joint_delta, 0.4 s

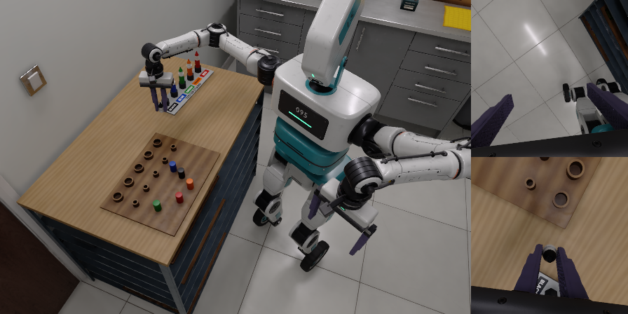R joints 85 93 -79 93 -86 93 136, 366 -557 127, 6 7 -100, 69 -72 0, 25. L joints -17 130 35 103 130 -93 32, 388 327 308, 0 0 -100, 0 -100 0, 128. Torso joints 381. Base. Camera 865 448 1129, -43 -46 -78, -74 67 1

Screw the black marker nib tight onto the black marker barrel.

R497570511411501522343495 L501502501498501498499500 T498 B500500500
